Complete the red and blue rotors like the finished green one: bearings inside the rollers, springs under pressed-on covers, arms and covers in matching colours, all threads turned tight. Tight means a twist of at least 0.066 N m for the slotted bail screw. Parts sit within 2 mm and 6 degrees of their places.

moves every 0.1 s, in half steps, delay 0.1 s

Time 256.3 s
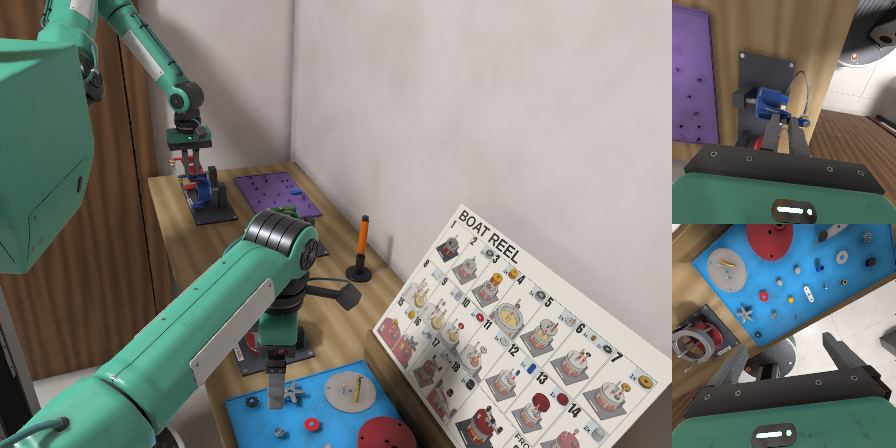C530 R490639376499600500506500400110e442596296 L410655566500600500413500450014e348532583

L497498499500388500500
L497498499500386500500
L499498498500386500500e493512504
L499498498502386499500
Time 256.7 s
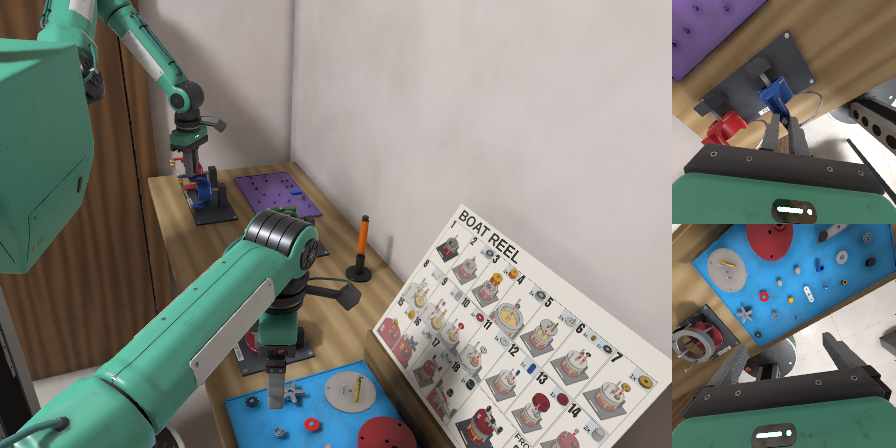C530 R490639376499600500506500400110e442596296 L410655566499600500467500406014e347533583

L499498498502386499500
L497500499500386500500
L497498499500386500500
L497498499500388500500e490512503
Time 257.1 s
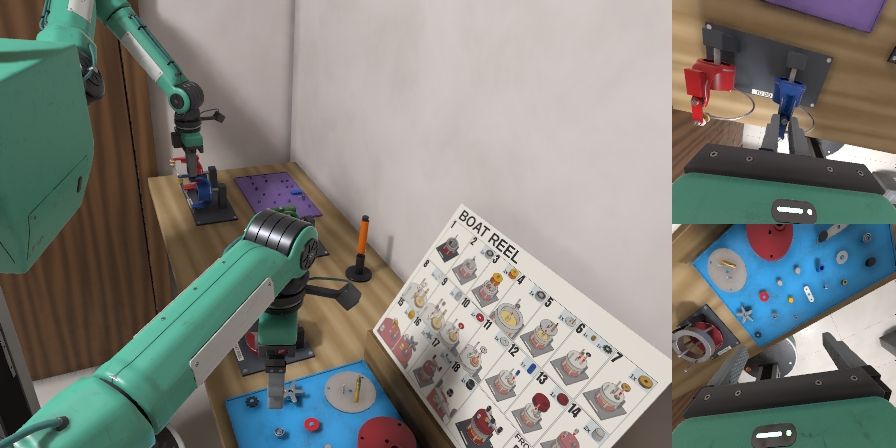C530 R490639376499600500506500400110e442596296 L410655566499600500555500416014e346535583

L499498498500388500500
L499498498501386497500
L497498499502388499500
L497498499500386500500
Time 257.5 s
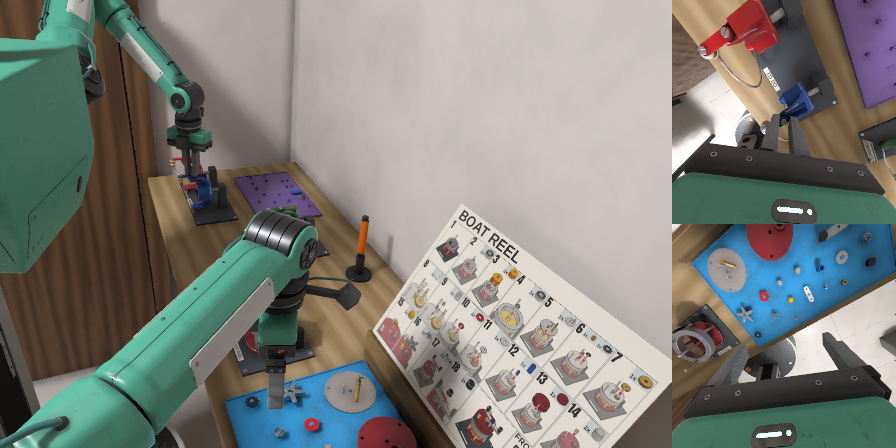C530 R490638376499600500506500400110e442596296 L410655566500600500598500482014e344536583

L499500498500386500500
L499500498500386500500e493514504
L499498498502402499500
L497498499502478499500
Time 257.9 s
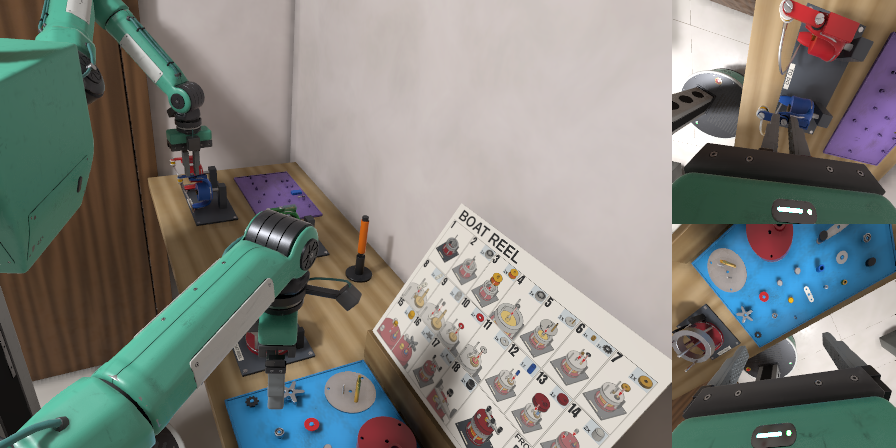C530 R490639376499600500506500400110e442596296 L410655566499600500580501559014e343538584

L497498499500560500486
L499498498500604500500
L499498498500612500500
L499498498500614500500e503498501
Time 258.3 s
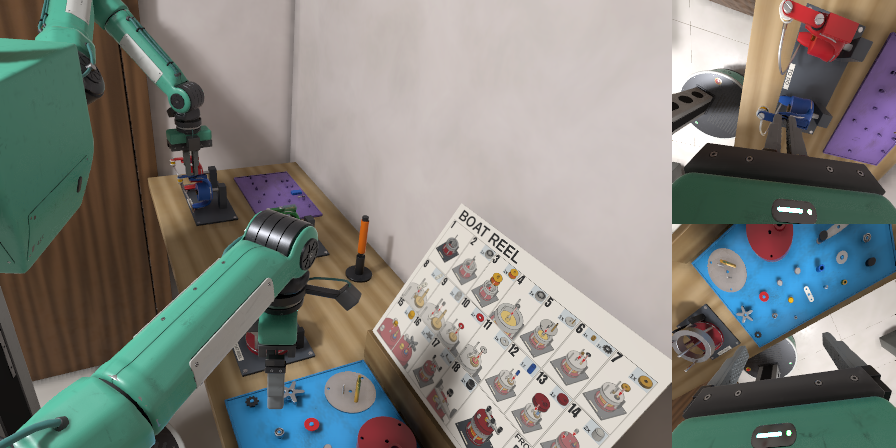C530 R490639376499600500506500400110e442596296 L410655566499600500591500542008e344537584

L498498497498614501500
L496498498498616501500
L496498498500614500500
L496498498500614500500
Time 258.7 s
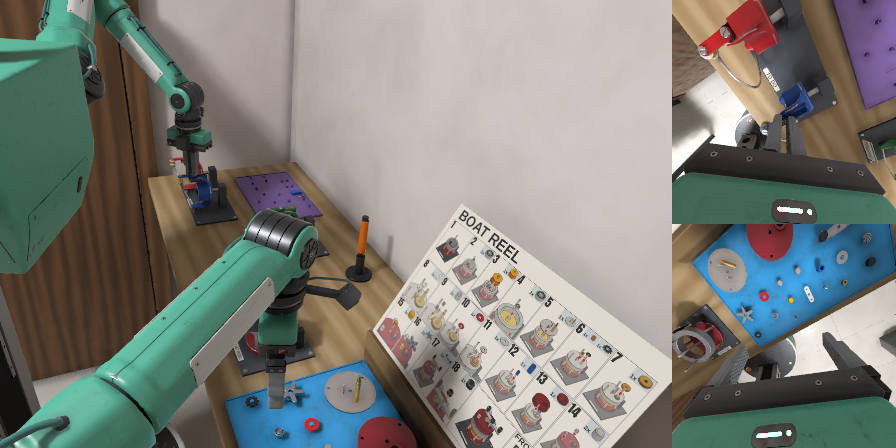C530 R490638376499600499506500400110e442596296 L410655566500600500593500463008e345536583

L496498498500612500500
L496498498501614502500e505500501
L496498498501614502500
L496498500501614502500
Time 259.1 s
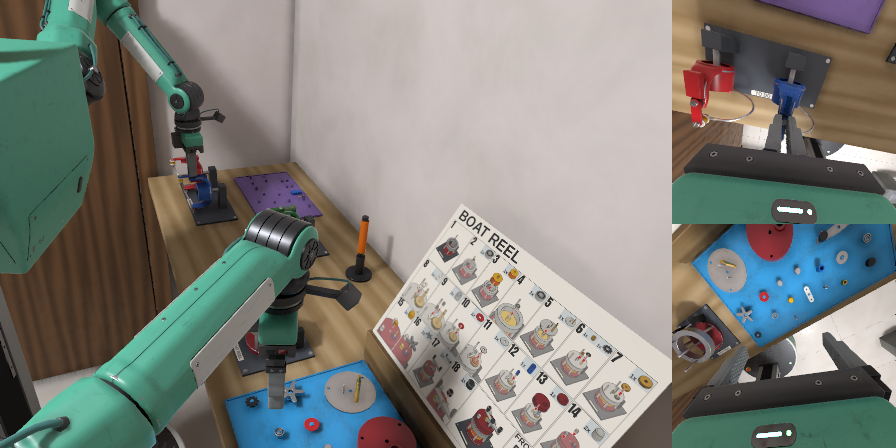C530 R490639376499600500506500400110e442596296 L411655566500600500536500407008e346534583

L496498500498612501500
L496498500500614500500
L496498500501612502500e505498501
L496498500501614502500
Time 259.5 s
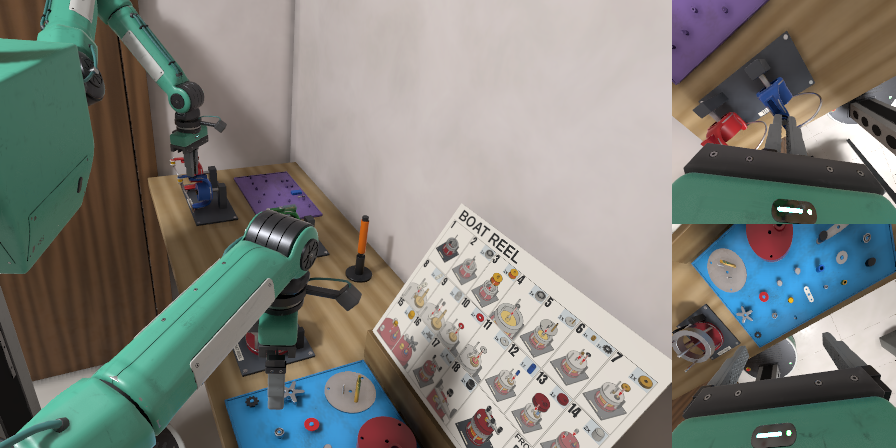C530 R490639376499600500506500400110e442596296 L411655566500600499457500410008e348533583

L496498500501614502500
L497498502500614500500
L497498502500614500500
L497498502502614499500
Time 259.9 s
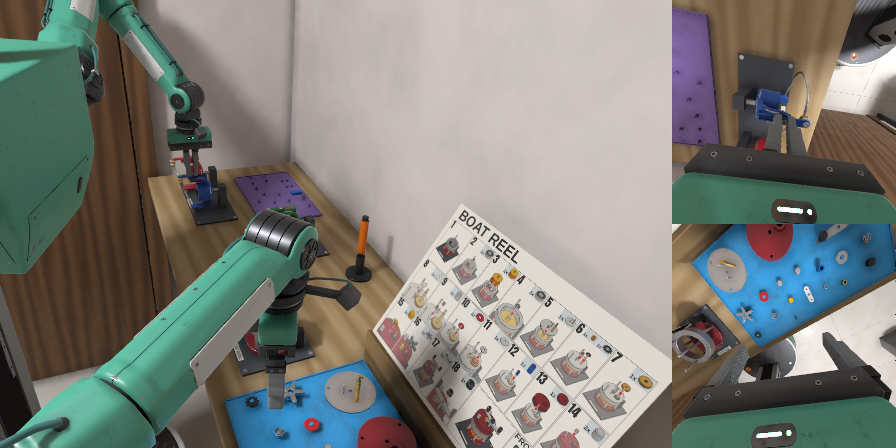C530 R490639376499600500506500400110e442596296 L410655566499600500405499470008e349532582

L497498502502614499500e504498500
L498498501500612500500
L498498501500612500500
L498498501500614500500
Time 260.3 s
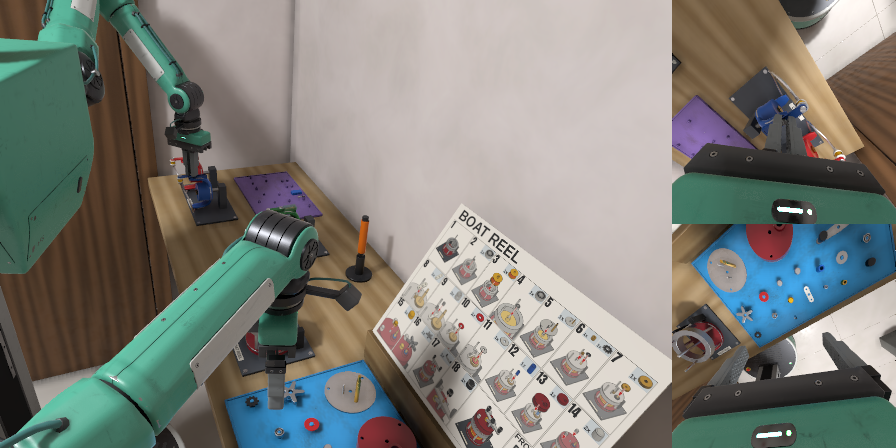C530 R490639376499600500506500400110e442596296 L410655566499600500413500549008e350531582

L498498501502614499500
L498496501502614499500
L498496501500606500500e500498500
L500496500500570500500
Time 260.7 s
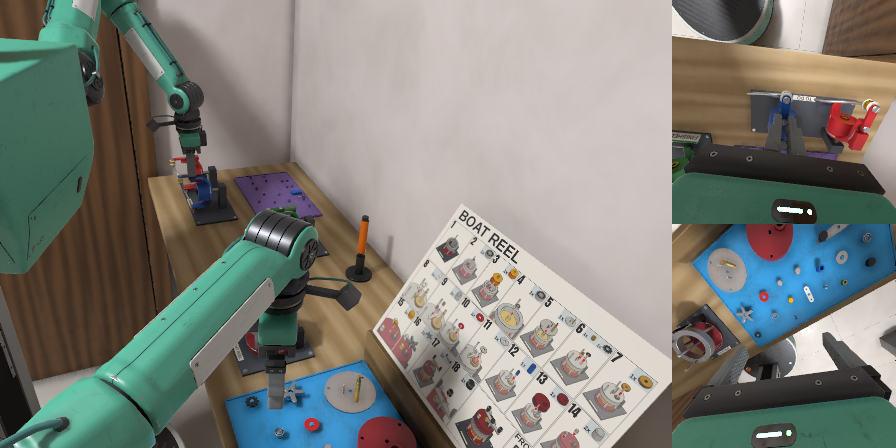C530 R490639376499600500506500400110e442596296 L410655566500600500475500597008e352529582

hold
hold
hold
L500496500500454500510
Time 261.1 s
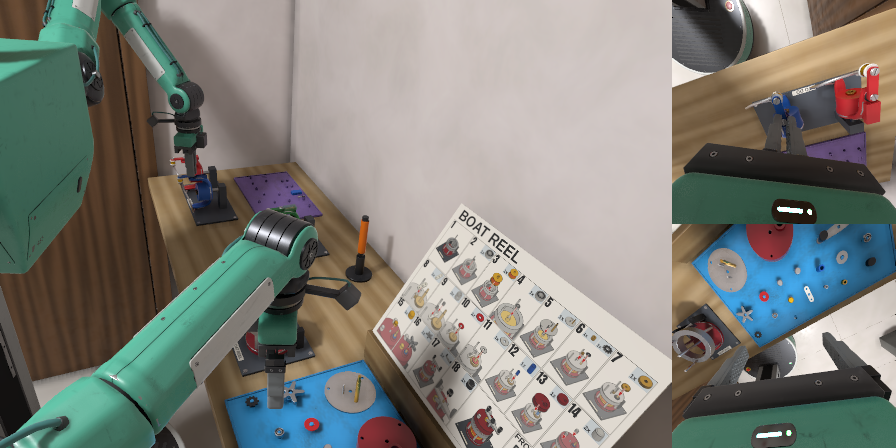C530 R490638376499600500506500400110e442596296 L410655566499600500506500600008e352529582

L500496500502410499506
L500498500502388499500
L496500498500386500500
L496498498500386500500
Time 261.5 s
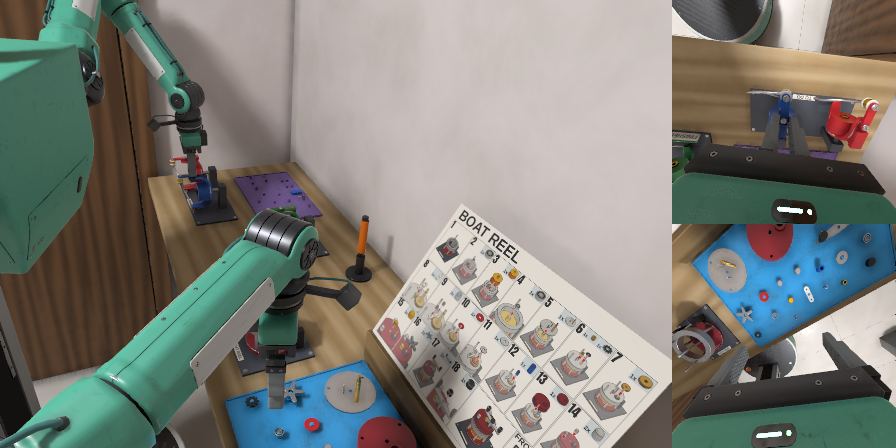C530 R490639376499600500506500400110e442596296 L410655566499600500456499590014e351530582

L497498499502386499500
L497498499502386499500e490512503
L499498498500388500500
L499498498499386498500
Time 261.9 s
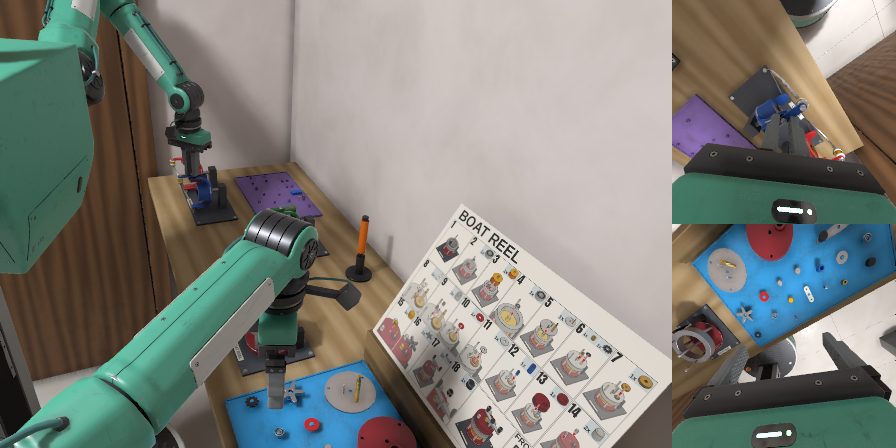C530 R490639376499600500506500400110e442596296 L410655566499600500405499530014e350531582

L499498498500386500500
L496498498500386500500
L497498499500386500500
L497498499502386499500e490512503
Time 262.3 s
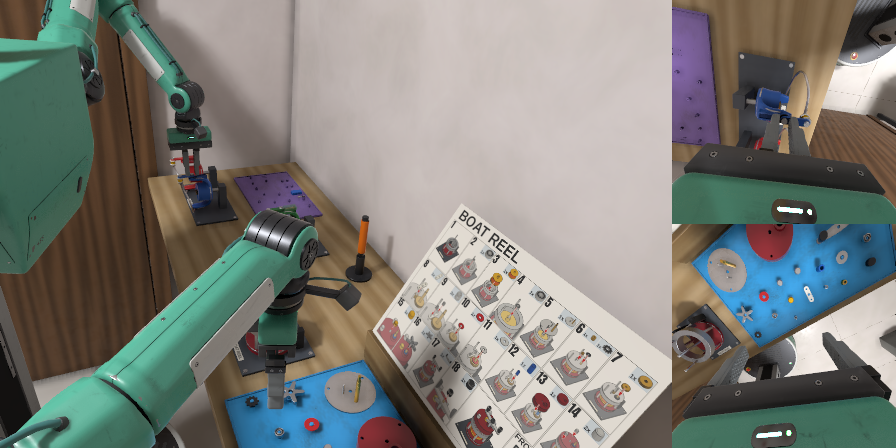C530 R490639376499600500506500400110e442596296 L410655566499600500413499451014e349532582

L499498498500386500500
L499498498500386500500
L497500499500386500500
L497500499500386500500
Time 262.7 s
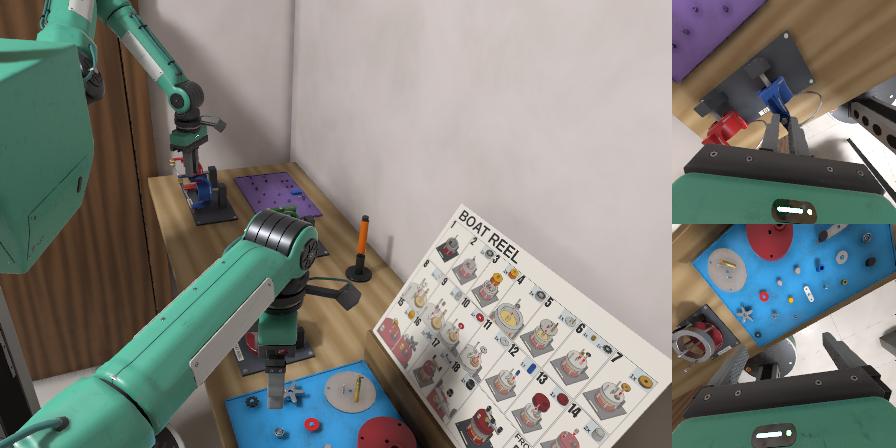C530 R490638376499600500506500400110e442596296 L410655566500600500476500403014e347534583

L499498498500386500500
L499498498500386500500e493512504
L497498499502386499500
L497498499502386499500
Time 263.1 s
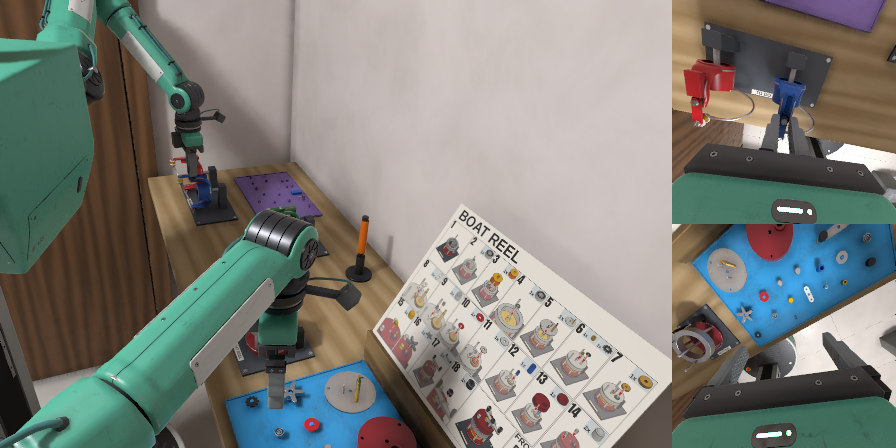C530 R490639376499600500506500400110e442596296 L410655566499600500555500416014e346535583

L497498499500386500500
L499498498500388500500
L499498498500386500500e492512502
L499498498502388499500
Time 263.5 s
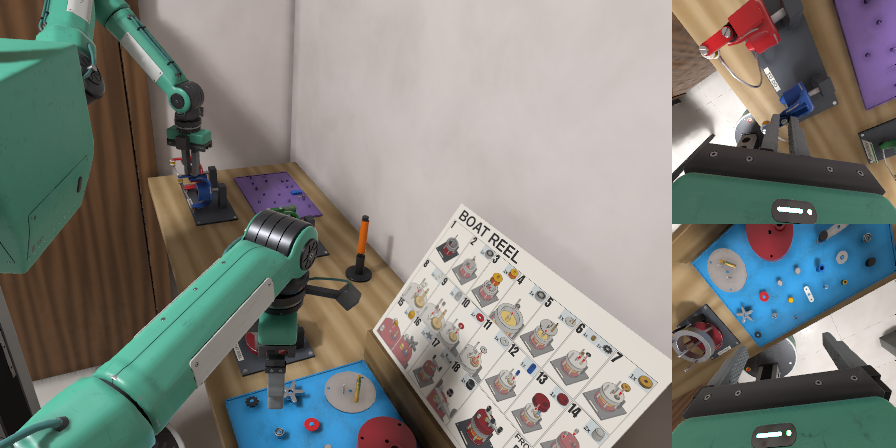C530 R490639376499600500506500400110e442596296 L410655566499600500598501483014e345536583

L497498499502386499500
L499498498501384497500
L499498498499400498500
L497498499500478500500
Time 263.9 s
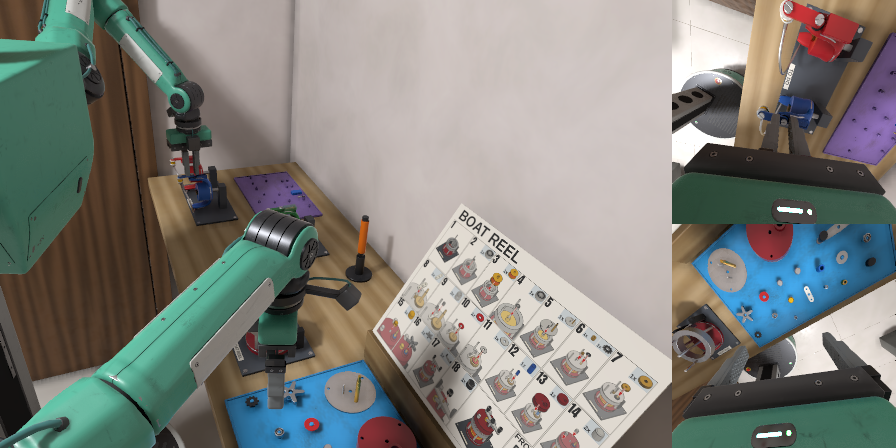C530 R490638376499600500506500400110e442596296 L410655566500600500580500560014e343537583

L497498499500560500486e501504502
L499500498500604500500
L499498498500614500500
L499498498500614500500
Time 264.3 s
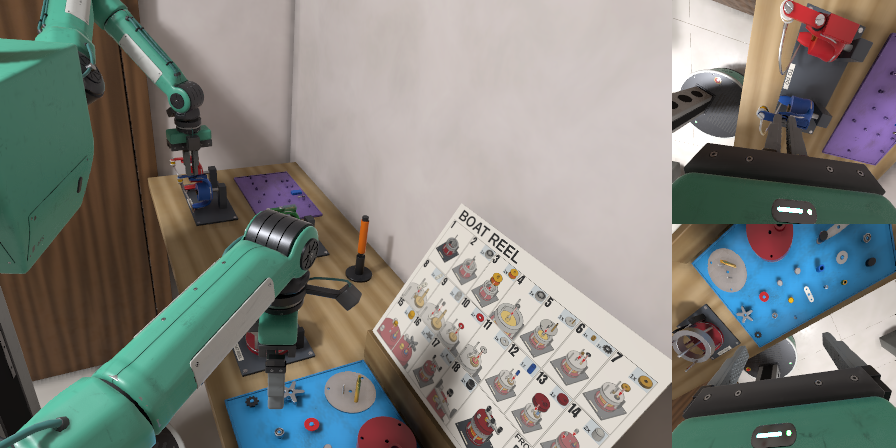C530 R490638376499600500506500400110e442596296 L410655566500600500590500543008e343537583

L498498497500614500500
L496498498500614500500
L496498498500614500500e503500501
L496498498498612501500
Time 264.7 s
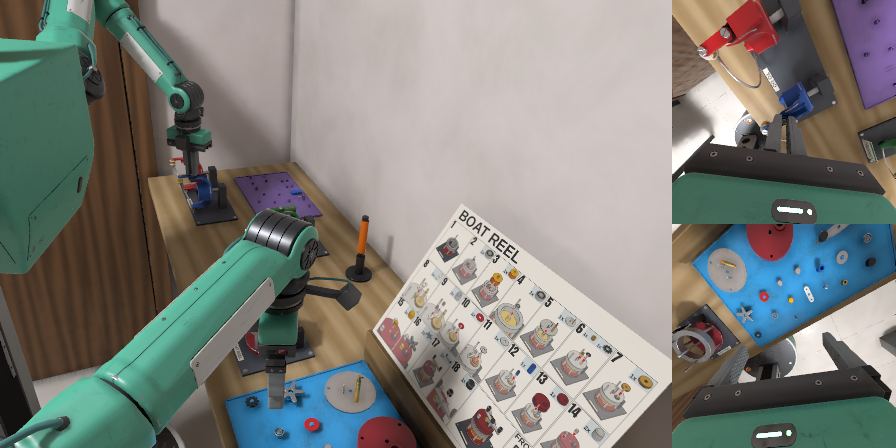C530 R490639376499600499506500400110e442596296 L410655566500600500593500462008e345535583

L496498498501614502500
L496498498501612502500
L496498498501614502500
L495498499501614502500
